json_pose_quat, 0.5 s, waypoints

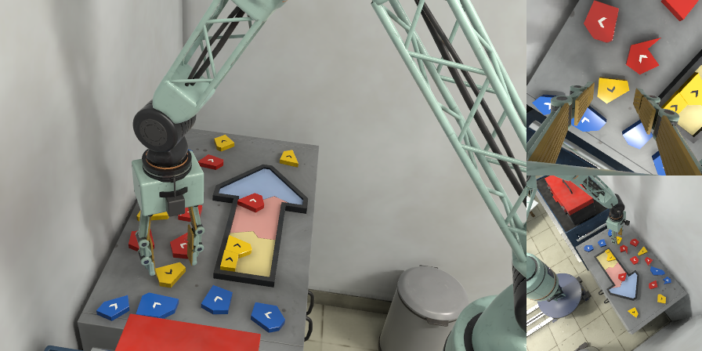R 707 -137 60, 0 0 -100, -86 -51 0, 76. Base. Camera 469 628 886, 6 -80 -60, -99 -14 8
{"arm": {"position": [0.707, -0.137, 0.060], "rotation": [0.002, 0.869, -0.495, -0.001], "gripper": 0.076}, "base": [0.000, 0.000, 0.000]}

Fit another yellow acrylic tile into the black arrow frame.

{"arm": {"position": [0.708, -0.136, 0.032], "rotation": [0.000, 0.871, -0.492, 0.000]}}
